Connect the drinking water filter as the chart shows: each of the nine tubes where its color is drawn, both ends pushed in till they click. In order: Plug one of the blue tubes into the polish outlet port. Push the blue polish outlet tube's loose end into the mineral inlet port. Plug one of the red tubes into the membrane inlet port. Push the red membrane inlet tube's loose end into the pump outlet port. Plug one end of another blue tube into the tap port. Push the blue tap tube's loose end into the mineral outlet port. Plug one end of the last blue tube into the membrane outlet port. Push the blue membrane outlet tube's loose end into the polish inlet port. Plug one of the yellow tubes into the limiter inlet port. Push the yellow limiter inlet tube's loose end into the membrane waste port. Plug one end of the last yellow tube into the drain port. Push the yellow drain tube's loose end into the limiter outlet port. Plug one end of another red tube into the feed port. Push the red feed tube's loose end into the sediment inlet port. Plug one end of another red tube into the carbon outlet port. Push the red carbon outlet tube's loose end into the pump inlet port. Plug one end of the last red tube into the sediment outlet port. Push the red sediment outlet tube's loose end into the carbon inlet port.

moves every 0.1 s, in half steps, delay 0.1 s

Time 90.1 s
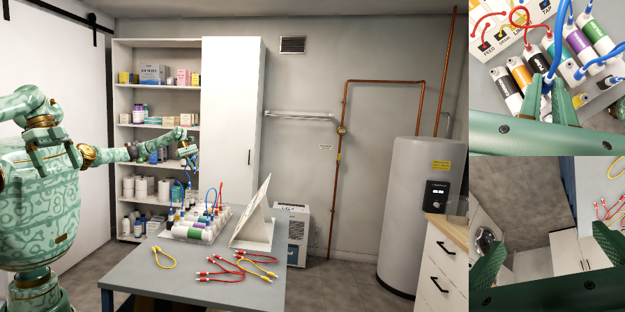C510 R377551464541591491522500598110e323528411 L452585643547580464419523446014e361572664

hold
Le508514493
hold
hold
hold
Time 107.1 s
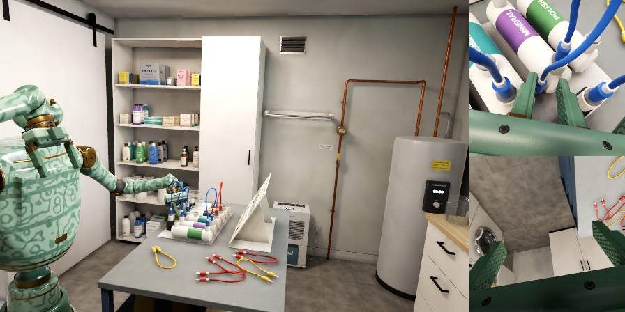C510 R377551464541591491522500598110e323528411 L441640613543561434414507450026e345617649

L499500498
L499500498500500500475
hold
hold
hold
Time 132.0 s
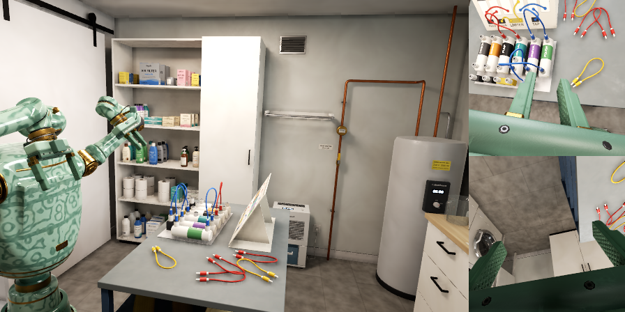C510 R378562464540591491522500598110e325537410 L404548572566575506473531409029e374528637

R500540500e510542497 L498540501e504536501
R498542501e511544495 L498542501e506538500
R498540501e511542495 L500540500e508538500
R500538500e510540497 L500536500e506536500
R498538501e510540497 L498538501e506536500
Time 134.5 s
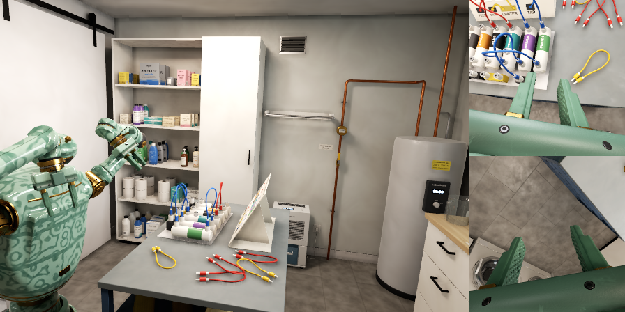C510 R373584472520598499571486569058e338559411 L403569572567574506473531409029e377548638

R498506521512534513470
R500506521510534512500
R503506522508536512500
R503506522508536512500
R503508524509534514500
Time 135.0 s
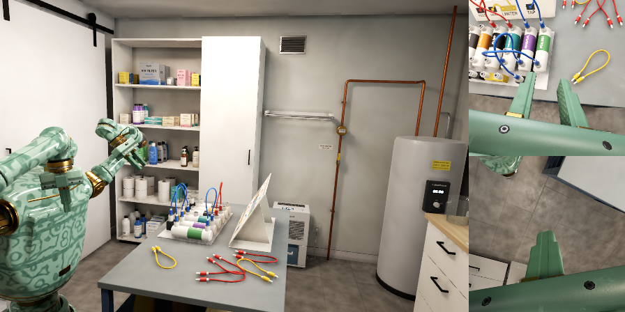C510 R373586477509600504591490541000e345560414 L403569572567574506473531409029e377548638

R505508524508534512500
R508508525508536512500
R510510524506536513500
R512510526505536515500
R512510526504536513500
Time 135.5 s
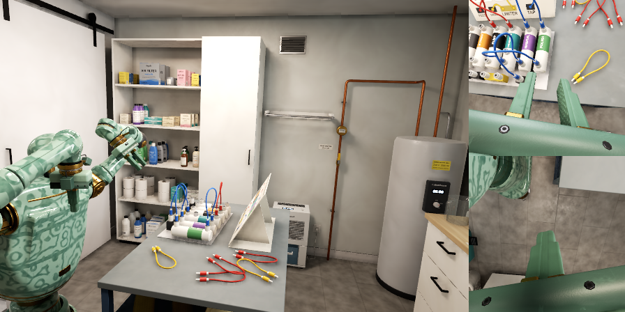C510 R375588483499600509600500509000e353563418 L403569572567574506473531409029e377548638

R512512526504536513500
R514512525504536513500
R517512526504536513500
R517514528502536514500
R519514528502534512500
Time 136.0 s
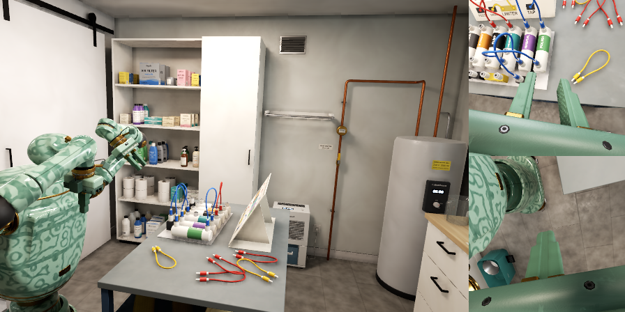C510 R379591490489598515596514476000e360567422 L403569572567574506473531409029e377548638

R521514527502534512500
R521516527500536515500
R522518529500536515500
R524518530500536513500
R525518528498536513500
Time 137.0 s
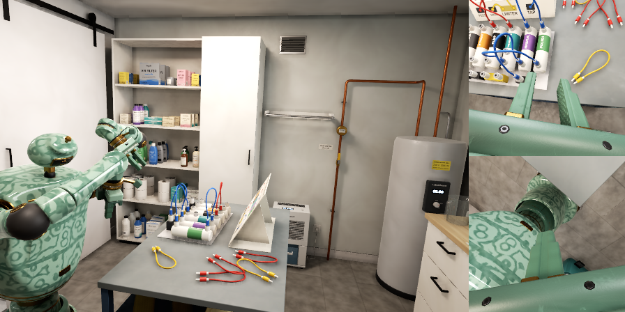C510 R393601506477594525552534422000e375577434 L403569572567574506473531409029e377548638

R532526530496536514500
R534526529495536512500
R534528529495536512500
R534530529496536514500
R537532530496536514500
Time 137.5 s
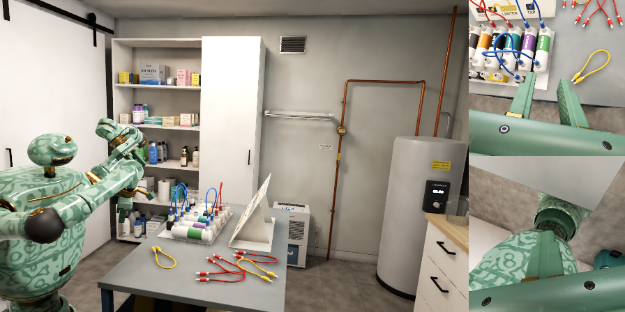C510 R403608514473592530518535408000e380583442 L403569572567574506473531409029e377548638

R539532530493534513500
R536534529493534513500
R537536530493536513500
R539538530493536513500
R540538527493536513500
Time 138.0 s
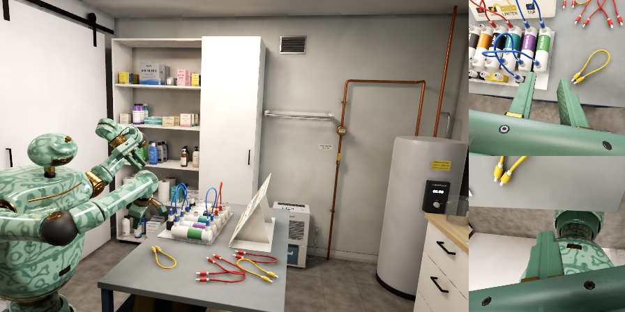C510 R412617521472590534486531406000e384588449 L403569572567574506473531409029e377548638

R538538528495536512500
R538540528493536513500
R537542526493536513500
R537544526493536513500
R535544525493536513500
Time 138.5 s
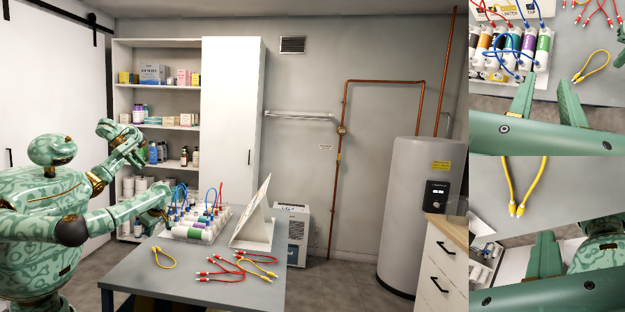C510 R424629529472588538450520416000e387595462 L403569572567574506473531409029e377548638

R532542523492536513500
R530542522492536513500
R527540519493534513500
R523538514493534513500
R516532510493530513500
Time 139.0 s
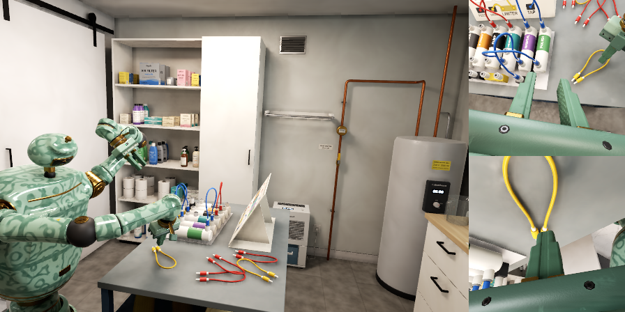C510 R432640534473587541424507435000e388600472 L403569572567574506473531409029e377548638

R509522508494524508500
R503512503497514503500
hold
R499498498500500500500
R500498500
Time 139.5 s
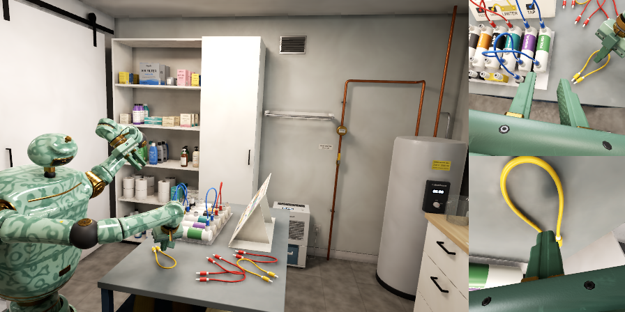C510 R434645535474587542415500447000e388602473 L403569572567574506473531409029e377548638

hold
hold
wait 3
R497498499
hold
hold
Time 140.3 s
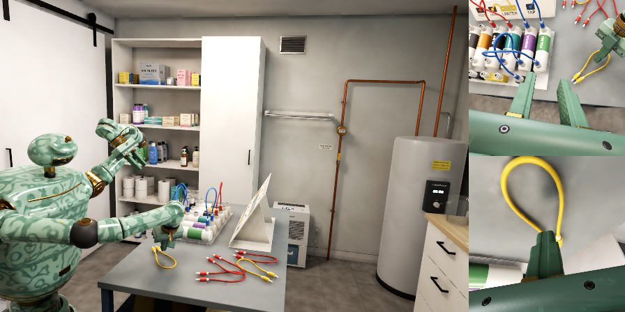C510 R434644535473587542415500447000e388602474 L403569572567574506473531409029e377548638

hold
R494508508
R491518518
R486528523
R484536524
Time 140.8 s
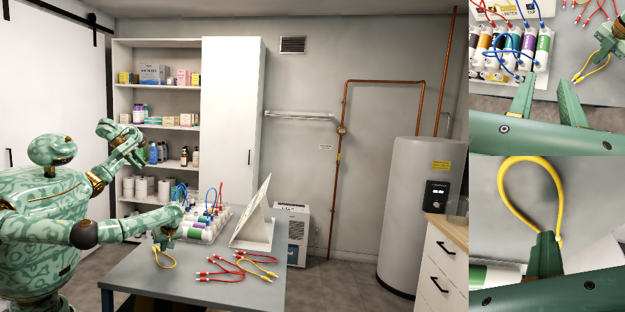C510 R433647537473587542415500447000e388604474 L403569572567574506473531409029e377548638

R488536516
R496530508
R500522500
R500516500
hold
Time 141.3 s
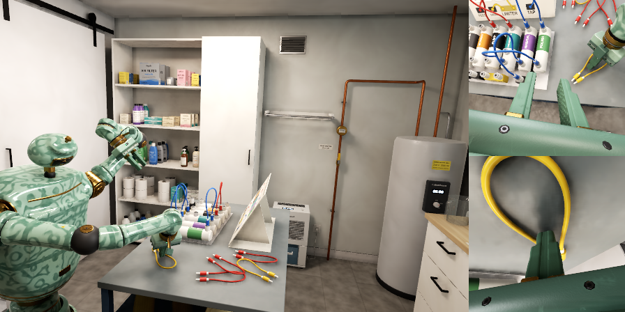C510 R431655540473587542415500447000e387608475 L403569572567574506473531409029e377548638

R498502501500500500536
hold
hold
hold
hold
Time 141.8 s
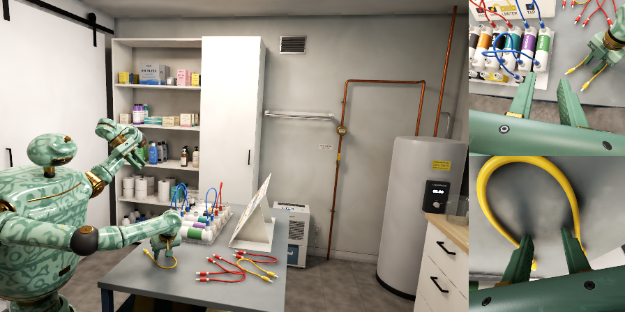C510 R431655540473587542415500447035e387609475 L403569572567574506473531409029e377548638

hold
R499498503
R499486503
R497470503500500500493
R485458507e501492489
R473456513
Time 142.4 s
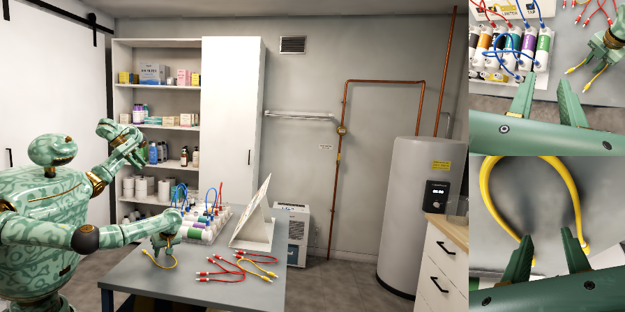C510 R431653541473587542415500447029e388607475 L403569572567574506473531409029e377548638

R464462518
R458466521
R462472520
R469478516
R482488510
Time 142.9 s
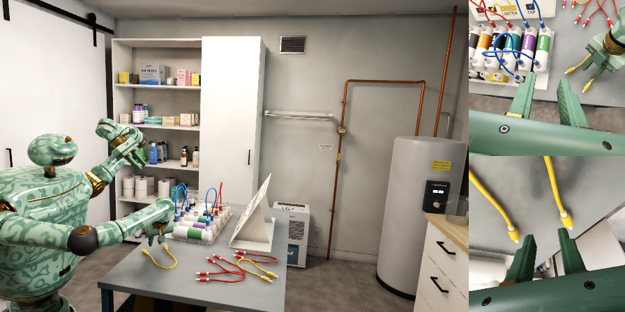C510 R422643545474587542415500447029e388606471 L403569572567574506473531409029e377548638

hold
hold
hold
R491508499502492499500
R482516497502484499500
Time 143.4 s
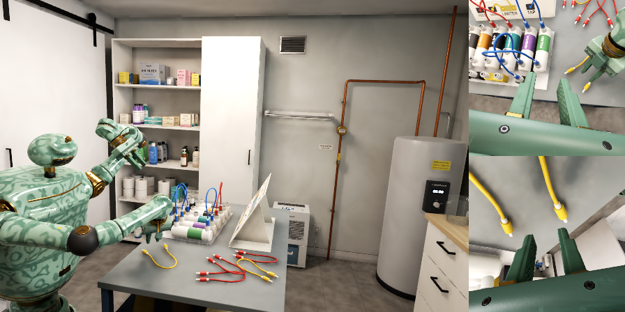C510 R420642546473587542416500445029e388607470 L403569572567574506473531409029e377548638

R473526494500476500500
R469534493501472502500
R475538495501478502500
R485538498500486500500
R492532500
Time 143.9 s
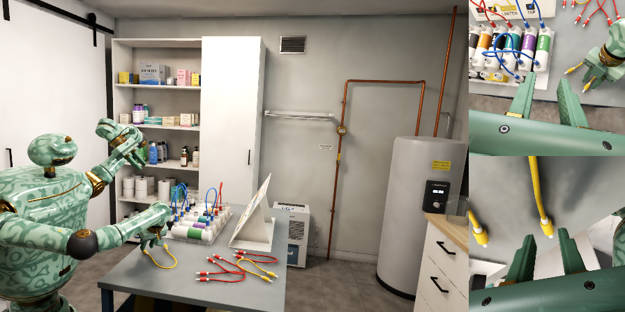C510 R414651545465586536428500430029e387610471 L403569572567574506473531409029e377548638

R494526502
R496518501
R498512501
hold
hold
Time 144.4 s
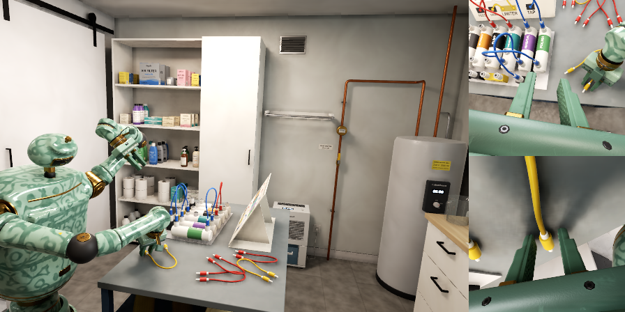C510 R413656545465587536429500430029e387613471 L403569572567574506473531409029e377548638

R500504500500500500471
hold
hold
hold
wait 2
R499482496498500494500
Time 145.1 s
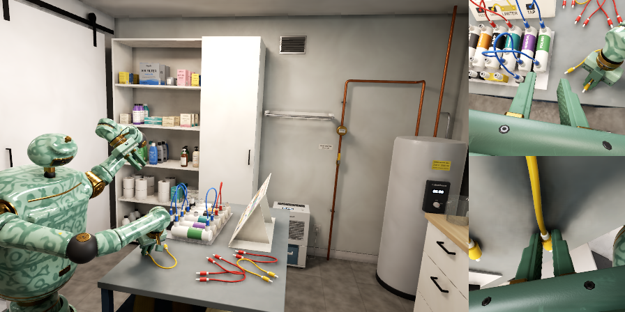C510 R413656545465586536429501430013e387613471 L403569572567574506473531409029e377548638

R503458491495500485500
R509436482490500474500
R515428474487500466500
R523430468487498464500
R532434463485496465500
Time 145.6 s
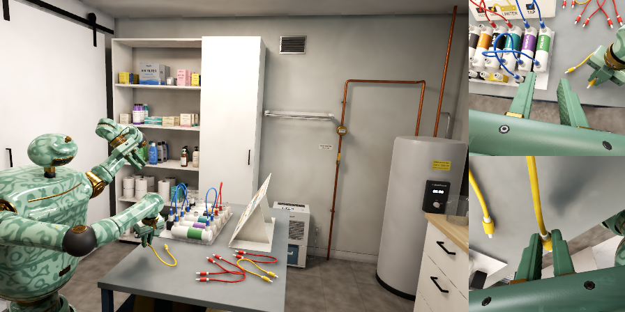C510 R416642541484594529430510429013e388604466 L403569572567574506473531409029e377548638

R538440461484494463500
R542444460484492463500
R548446458485490465500
R556446457485490465500
R559448454485488465500
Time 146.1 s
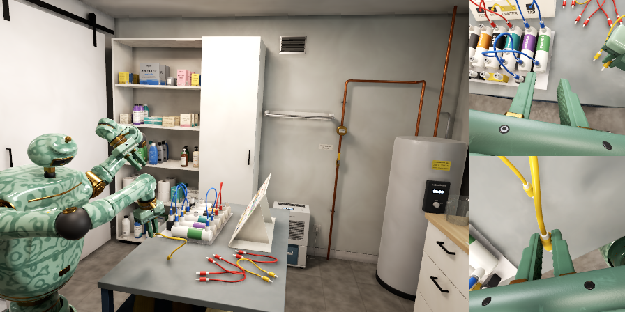C510 R427627530514598516440521423013e386588460 L403569572567574506473531409029e377548638

R561448454485484465500
R565446448485482465500
R569444445485482467500
R569440441486480469500e487480473
R570440436486478469500
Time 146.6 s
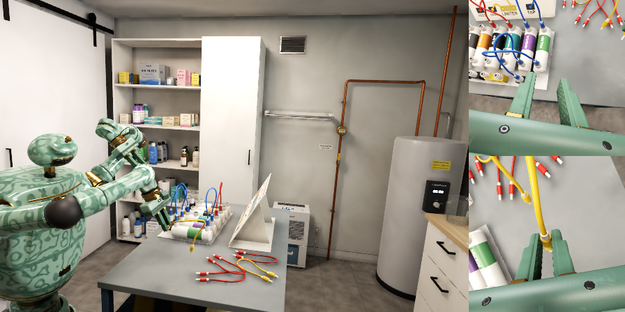C510 R444613517541591507460525412013e383577454 L403569572567574506473531409029e377548638

R570438430486478469500
R569436426487478471500
R565436425487478473500
R562434422487478473500
R557434419488480474500
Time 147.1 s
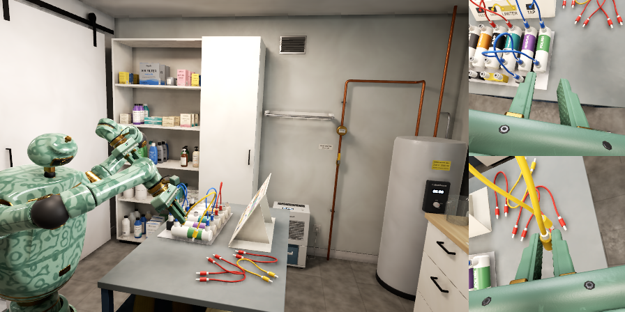C510 R464595495564577508488520403013e379573444 L403569572567574506473531409029e377548638

R553432416488480476500
R548434418490482476500
R543434415490482476500
R538434415488484476500
R534434416489484478500
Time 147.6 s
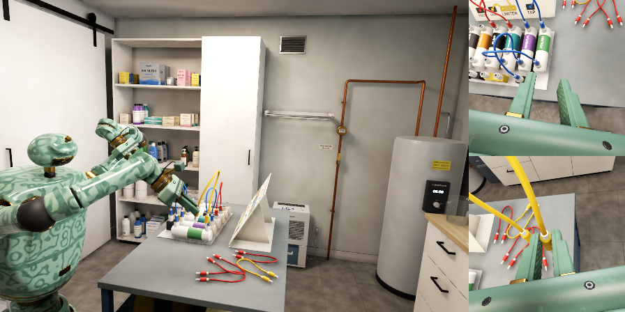C510 R475580475576564513507511401013e375573438 L403569572567574506473531409029e377548638

R527442425490486480500
R520452437490490482500
R512464457493492483500
R506474471493494485500
R502488485
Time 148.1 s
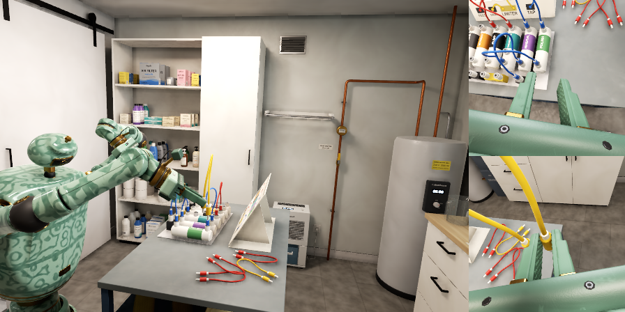C510 R481567459584552516518500402013e373572435 L403569572567574506473531409029e377548638

hold
hold
R499498503
hold
B500502500
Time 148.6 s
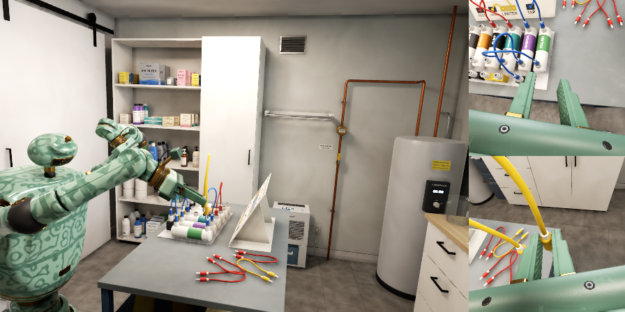C510 R481566457585551516519499402013e373572434 L403569572567574506473531409029e377548638

B500506500
B501511500
B501515500
B501520500
B501525500
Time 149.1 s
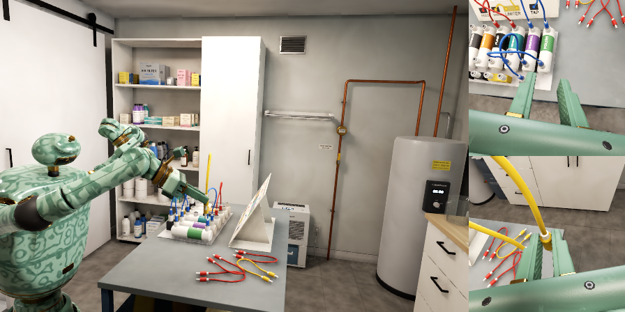C510 R483566462585551516519499402013e374572438 L405569577567574506473531409029e378548642

B502529500
B502533500
B502537500
B502541501
B502545501
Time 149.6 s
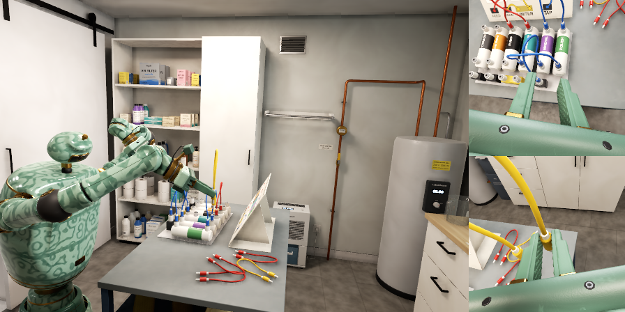C510 R487566479585551516519499402013e378572454 L409569594567574506473531409029e383548657

B503548500
B503552500
B503554500
B503558500
B503560501
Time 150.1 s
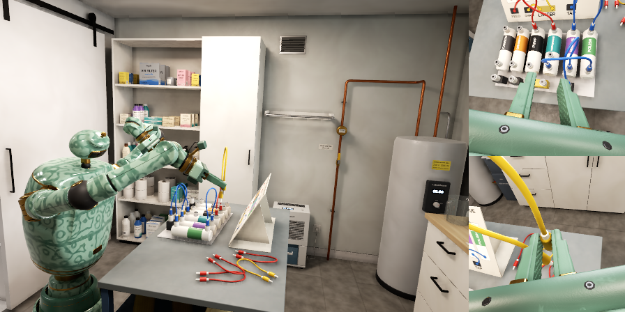C510 R495566505585551516519499402013e386572479 L417569620567574506474531409029e390548682

B503563501
B503564501
B504566500
B504568500
B504569501
